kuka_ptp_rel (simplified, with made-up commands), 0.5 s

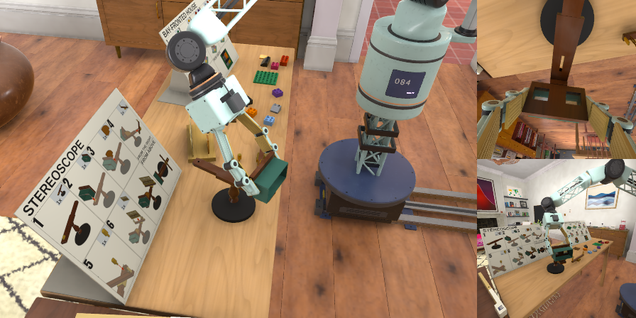R joints 43 64 58 38 77 -126, 862 -502 171, 25 59 -77, -92 39 0, 109. Torso joints 153. Camera 1550 -472 822, -74 -10 -66, -15 99 2

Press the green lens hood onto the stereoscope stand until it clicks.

PTP_REL {A1 0.02, A2 0.39, A3 0.05, A4 0.06, A5 -0.34, A6 -0.30}
GRIP(97.5)
